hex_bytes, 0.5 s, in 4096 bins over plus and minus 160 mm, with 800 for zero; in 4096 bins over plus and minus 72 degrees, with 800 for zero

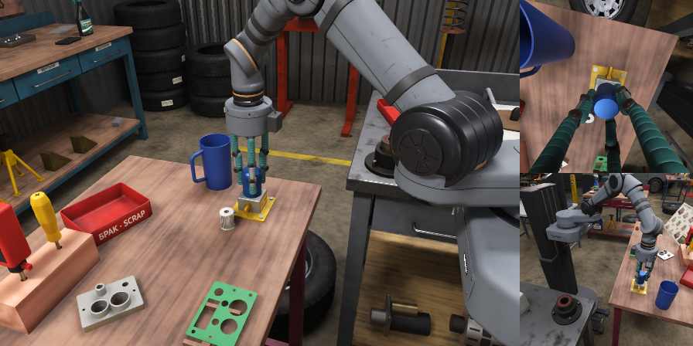R -34 504 788, 0 100 -1, 82 1 57, 43. Base. Camera 582, -2 52 85, 100 3 0

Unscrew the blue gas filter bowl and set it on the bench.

7E67D78007F77FD4E9C46800800800
